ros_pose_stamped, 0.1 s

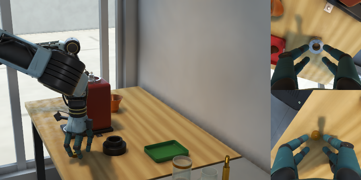R 395 -191 25, 0 0 -100, 83 56 0, 34, tips 19 -26 131, 19 25 131, -19 26 131, -19 -25 131. L 556 184 78, 0 -1 -100, -96 -28 0, 33, tips 19 25 131, 19 -24 131, -19 -24 131, -19 24 131. Base. Camera -90 -1253 642, 53 78 -33, 83 -56 1
right_pose: {position: {x: 0.3951, y: -0.1913, z: 0.0252}, orientation: {x: -0.470, y: -0.883, z: 0.000, w: 0.001}}
right_gripper: {position: 0.0345}
right_thumb: {thumb_x: 0.0186, thumb_y: -0.0257, thumb_z: 0.1307}
right_index: {index_x: 0.0186, index_y: 0.0249, index_z: 0.1308}
right_middle: {middle_x: -0.0186, middle_y: 0.0256, middle_z: 0.1312}
right_ring: {ring_x: -0.0186, ring_y: -0.0253, ring_z: 0.1310}
left_pose: {position: {x: 0.5559, y: 0.1840, z: 0.0781}, orientation: {x: 0.800, y: -0.601, z: 0.001, w: 0.003}}
left_gripper: {position: 0.0327}
left_thumb: {thumb_x: 0.0186, thumb_y: 0.0246, thumb_z: 0.1313}
left_index: {index_x: 0.0186, index_y: -0.0243, index_z: 0.1309}
left_middle: {middle_x: -0.0186, middle_y: -0.0243, middle_z: 0.1310}
left_ring: {ring_x: -0.0186, ring_y: 0.0245, ring_z: 0.1312}
base: {forward: 0.0000, left: 0.0000, turn_left: 0.000}

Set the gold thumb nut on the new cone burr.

right_pose: {position: {x: 0.3946, y: -0.1916, z: 0.0156}, orientation: {x: -0.469, y: -0.883, z: 0.000, w: 0.000}}
right_gripper: {position: 0.0349}
right_thumb: {thumb_x: 0.0186, thumb_y: -0.0259, thumb_z: 0.1307}
right_index: {index_x: 0.0186, index_y: 0.0250, index_z: 0.1310}
right_middle: {middle_x: -0.0186, middle_y: 0.0263, middle_z: 0.1313}
right_ring: {ring_x: -0.0186, ring_y: -0.0254, ring_z: 0.1309}
left_pose: {position: {x: 0.5559, y: 0.1841, z: 0.0780}, orientation: {x: 0.800, y: -0.601, z: 0.001, w: 0.003}}
left_gripper: {position: 0.0329}
left_thumb: {thumb_x: 0.0186, thumb_y: 0.0247, thumb_z: 0.1314}
left_index: {index_x: 0.0186, index_y: -0.0238, index_z: 0.1312}
left_middle: {middle_x: -0.0186, middle_y: -0.0244, middle_z: 0.1309}
left_ring: {ring_x: -0.0186, ring_y: 0.0251, ring_z: 0.1312}
base: {forward: 0.0000, left: 0.0001, turn_left: 0.001}
